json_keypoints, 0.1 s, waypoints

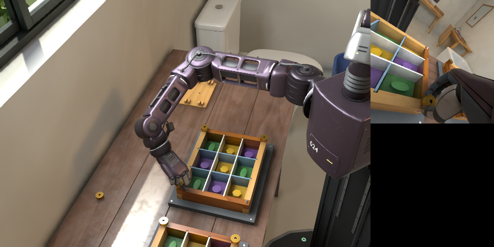R 446 -221 86, 0 1 -100, -34 94 1, 17, tips 12 23 104, 20 51 105, 6 54 105, -9 36 47, -18 35 43. Base. Camera 737 564 1076, -28 -69 -67, -89 44 -7
{"arm": {"points": [445.4, -222.6, 205.9, 452.4, -238.1, 85.7, 439.7, -203.5, 86.2], "thumb": [11.6, 22.9, 104.2], "index": [19.7, 50.9, 105.4], "middle": [5.6, 53.8, 105.2], "ring": [-8.9, 35.9, 46.8], "little": [-18.5, 35.4, 42.6]}, "base": [0.0, 0.0, 0.000]}

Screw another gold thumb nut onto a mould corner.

{"arm": {"points": [444.9, -223.3, 199.5, 449.4, -232.2, 79.4, 442.1, -211.2, 79.6], "thumb": [13.7, 39.7, 99.4], "index": [18.4, 43.9, 103.1], "middle": [4.8, 44.5, 102.2], "ring": [-9.1, 36.1, 46.5], "little": [-18.1, 35.5, 42.8]}, "base": [0.2, 0.1, 0.000]}
